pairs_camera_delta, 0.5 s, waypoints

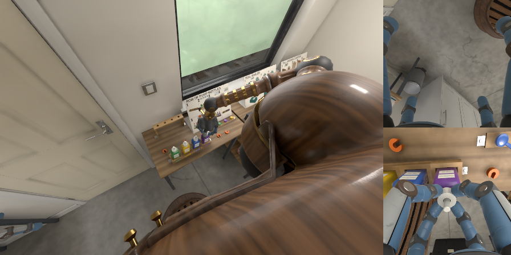R 105 37 920, 0 57 82, 95 26 -17, 27, tips 0 -24 179, 24 0 179, -1 22 179, -23 -1 179. L -612 384 391, 0 57 82, 82 -47 32, 195, tips 0 110 179, 110 0 179, 0 -110 179, -110 0 179. Base. Head -35 55. Camera 1734, 0 -57 -82

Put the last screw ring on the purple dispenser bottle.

R: position x=+0 y=-1 z=+2 rotation rx=+0.2 ry=+18.9 rz=+27.0 grip=-14 thumb thumb_x=+0 thumb_y=+9 thumb_z=-4 index index_x=-13 index_y=+0 index_z=-6 middle middle_x=+2 middle_y=-11 middle_z=-5 ring ring_x=+11 ring_y=+1 ring_z=-5 | L: position x=+0 y=+0 z=+0 | base forward=+0 left=+0 turn_left=+0.0
